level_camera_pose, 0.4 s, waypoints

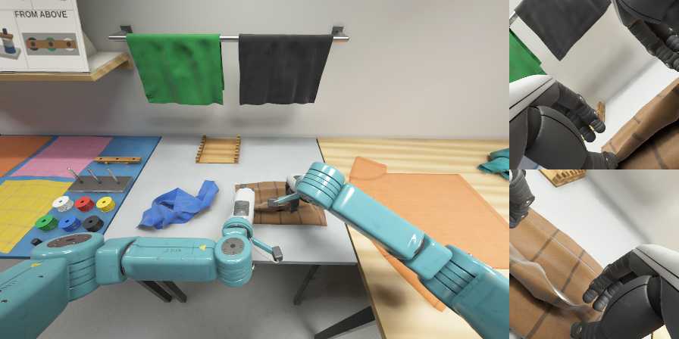R 107 475 336, 0 100 -2, 1 2 100, 24, tips 15 27 124, 21 66 125, 4 66 125. L -20 473 333, 0 83 56, -1 56 -83, 24, tips 15 -27 124, 21 -67 125, 4 -66 125. Base. Head 0 45. Camera 1290, 0 71 71, 100 0 0
R527619334500600498501502600024t500500500i500500500m500500500 L495618333500583556499556417024t500500500i500500500m500500500 B500500500 E500500

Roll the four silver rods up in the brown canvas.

R532615336500599487501513599024i500501500m500501500 L495615335500590544498544410024
